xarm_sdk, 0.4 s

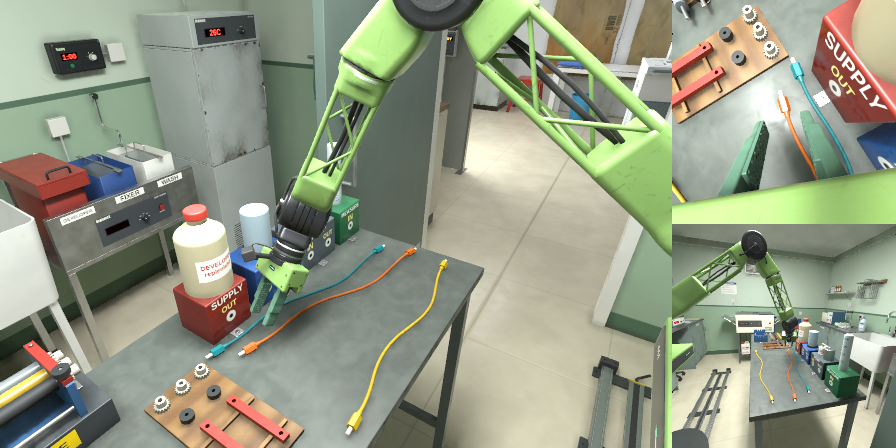R 856 248 72, 15 50 -85, 96 -29 -1, 42. Base. Camera 343 695 662, 50 -71 -49, -82 -57 -2
arm.set_servo_cartesian([855.5, 248.1, 72.2, -179.6, -31.5, 73.0])
arm.set_gripper_position(343)
base.move(0.0, 0.0, 0.0)

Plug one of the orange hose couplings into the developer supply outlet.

arm.set_servo_cartesian([856.5, 251.0, 66.7, -179.7, -31.6, 73.5])
arm.set_gripper_position(294)
base.move(0.1, 0.3, 0.0)
